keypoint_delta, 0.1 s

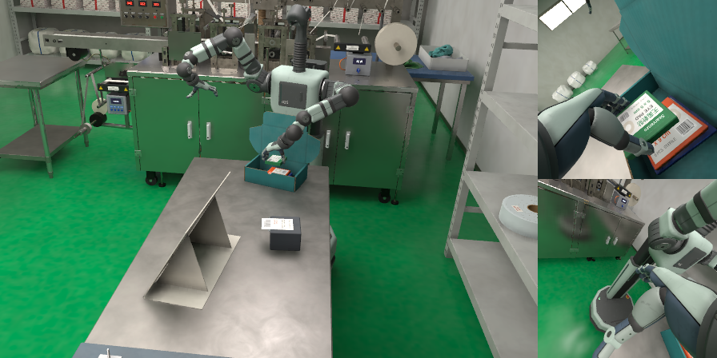R -311 726 2397, -10 95 30, 90 -4 44, 81, tips 13 -31 89, 18 110 89, 3 111 91, -10 111 88. L 56 898 2048, 6 97 23, 91 4 -41, 70, tips 13 4 104, 18 -79 107, 3 -77 106, -10 -77 102. Base. Camera 1814, 1 44 90, 100 -3 0

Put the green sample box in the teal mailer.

R500500500t500500500i500500500m500500500r500500500 L501506506487498507515500495t499485502i500501500m501509499r500506500 B500500500
